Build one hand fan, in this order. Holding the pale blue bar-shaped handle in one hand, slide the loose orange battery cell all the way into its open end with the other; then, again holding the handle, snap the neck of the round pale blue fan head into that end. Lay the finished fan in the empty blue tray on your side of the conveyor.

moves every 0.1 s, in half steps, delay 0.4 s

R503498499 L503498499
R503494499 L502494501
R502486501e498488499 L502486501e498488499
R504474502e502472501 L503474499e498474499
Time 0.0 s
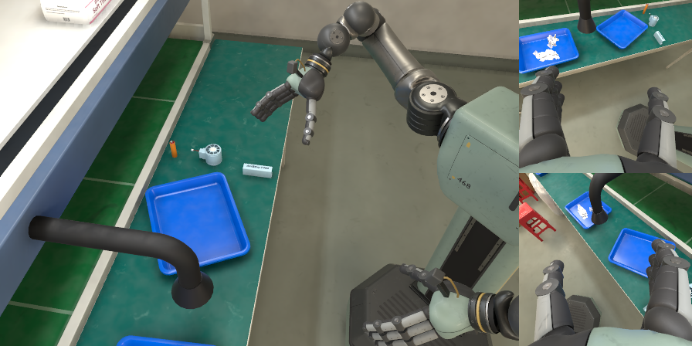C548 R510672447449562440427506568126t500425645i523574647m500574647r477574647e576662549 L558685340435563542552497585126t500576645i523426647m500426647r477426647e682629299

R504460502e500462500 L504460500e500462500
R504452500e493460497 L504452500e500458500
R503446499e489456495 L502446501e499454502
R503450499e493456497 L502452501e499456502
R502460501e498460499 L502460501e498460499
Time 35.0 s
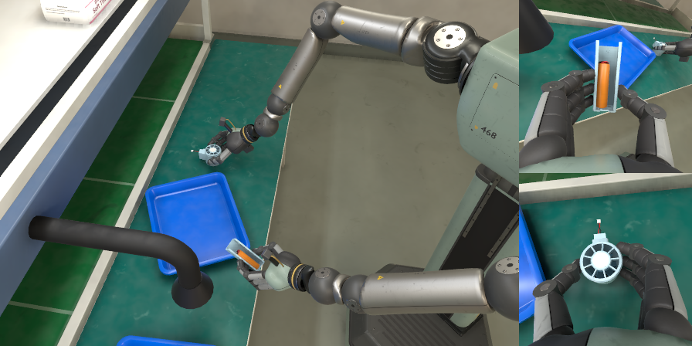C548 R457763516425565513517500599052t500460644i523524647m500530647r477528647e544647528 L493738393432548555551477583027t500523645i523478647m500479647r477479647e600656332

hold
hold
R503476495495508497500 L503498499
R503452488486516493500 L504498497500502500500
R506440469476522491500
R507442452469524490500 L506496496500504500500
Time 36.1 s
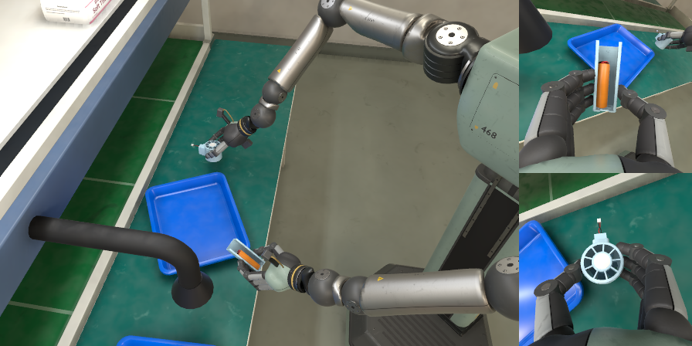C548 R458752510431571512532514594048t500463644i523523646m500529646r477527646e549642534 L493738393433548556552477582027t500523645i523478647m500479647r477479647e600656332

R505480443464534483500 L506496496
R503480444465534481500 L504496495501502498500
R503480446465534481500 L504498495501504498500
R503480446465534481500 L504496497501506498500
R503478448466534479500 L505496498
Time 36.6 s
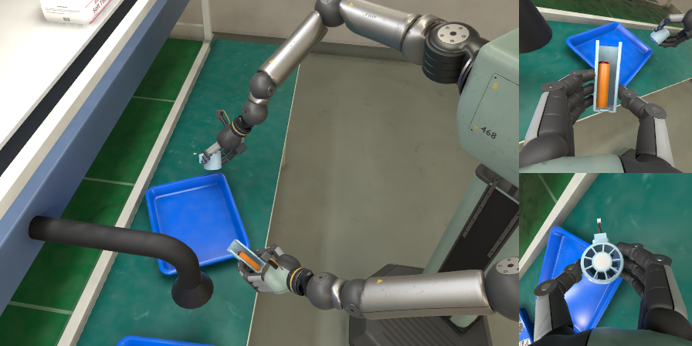C548 R460746492445584503564539566048t500463644i523523646m500529646r477527646e546640532 L494738392435549558554476581027t500523645i523478647m500479647r477479647e600656332

R502478445466534477500 L506496496501504498500
R503478446466534477500 L504498495501504498500
R503476446466532477500 L504498495501504498500
R501474447465532477500 L505496498500504500500
R501474447466532475500 L504494495500504500500
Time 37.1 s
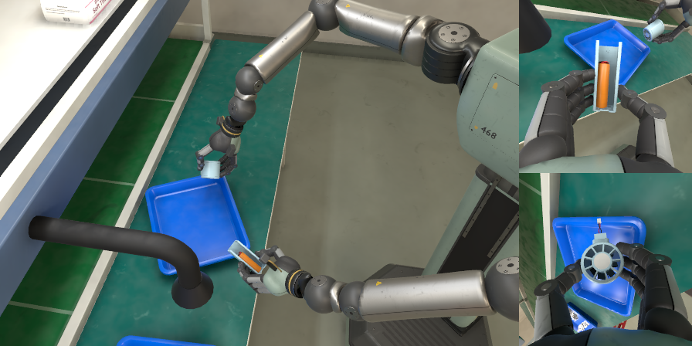C548 R460741477461591489587541528048t500463644i523523646m500529646r477527646e542640527 L494738391438550561557475578027t500523645i523478647m500479647r477479647e600656332

R502474445468530474500 L504496495501504498500
R503474444468530474500e481498475 L504498497501504498500
R503472442467530471500 L505498498
R501468443468530469500 L505496498500502500500
R502470439471528468500 L505496498500502500500
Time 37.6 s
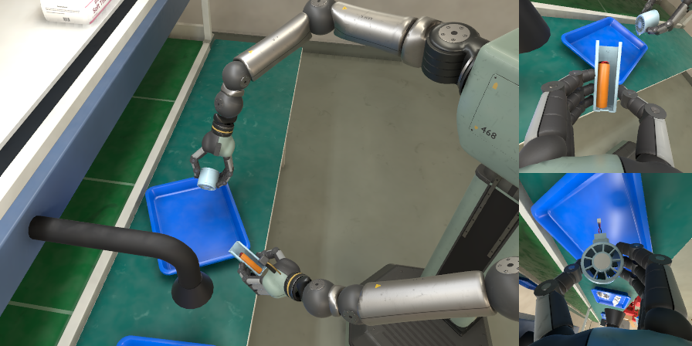C548 R460735462476592469597522488048t500463644i523523646m500529646r477527646e537641522 L495738390441550563559473576027t500523645i523478647m500479647r477479647e600656332

R503468437472528467500 L504496497500502500500
R503468437474528466500 L504496497501502498500
R504466436475528464500 L505496498501502498500
R505464434478526463500 L504496500500502500500
R506464432480526459500 L505496498500504500500
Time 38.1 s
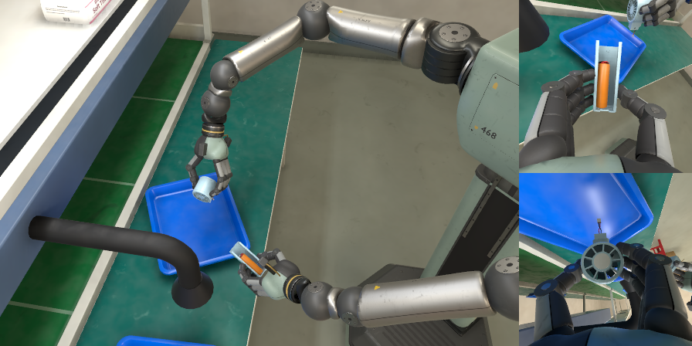C548 R460728445490585448591487460048t500463644i523523646m500529646r477527646e533641516 L495738389443551565561473575027t500523645i523478647m500479647r477479647e600656332

R507466430482524458500
R508468426485524457500
R511468426486522456500
R517476437488520461500
R520486448491520467500
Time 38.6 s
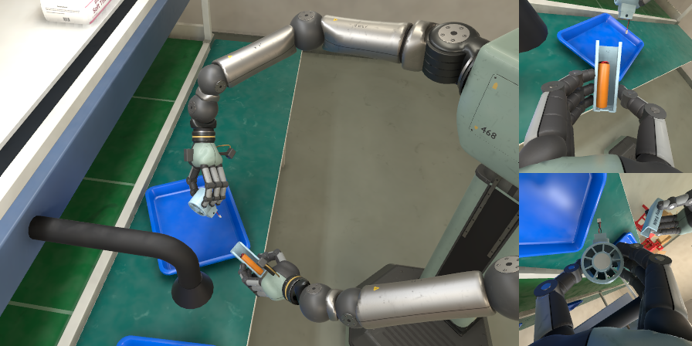C548 R461720429501575433569451447048t500463644i523523646m500529646r477527646e528644507 L495738389445551566562472573027t500523645i523478647m500479647r477479647e600656332

R522496464493518477500
R521500479493514486500
R515500492494508493500
hold
hold
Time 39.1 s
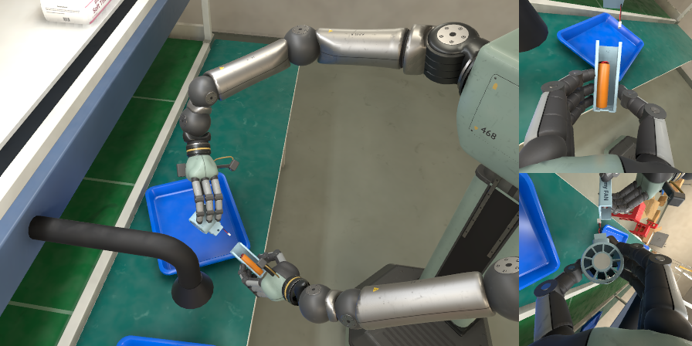C548 R464714409513562423530423443048t500463644i523523646m500529646r477527646e524648497 L495738389446551567562472573027t500523645i523478647m500479647r477479647e600656332

R503498499
hold
hold
R504498500
L504496500
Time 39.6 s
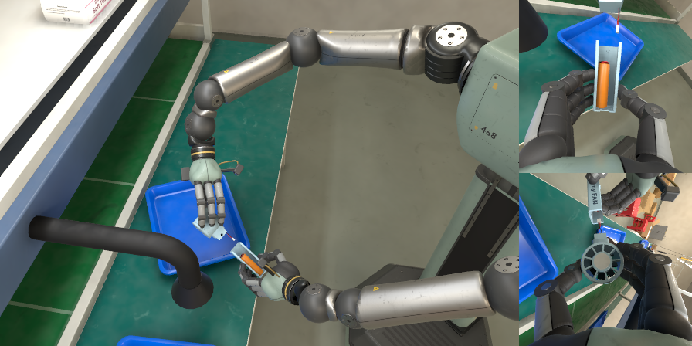C548 R466714407512559421524421444048t500463644i523523646m500529646r477527646e525651499 L495738389446551567562472573027t500523645i523478647m500479647r477479647e600656332

L504496500
L504496500
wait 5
R512504499499500502500
R518510500
R523512498497500501500
R523510493
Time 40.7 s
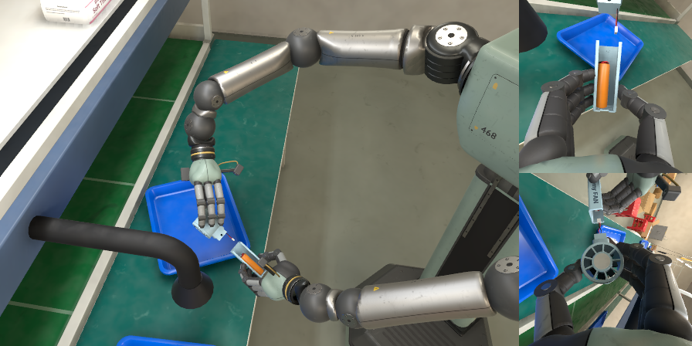C548 R466714407512559421524421444048t500463644i523523646m500529646r477527646e525651499 L496737389446551567562472573027t500523645i523478647m500479647r477479647e600656332

R521510492
R520510490
R520508492
R516506494
hold
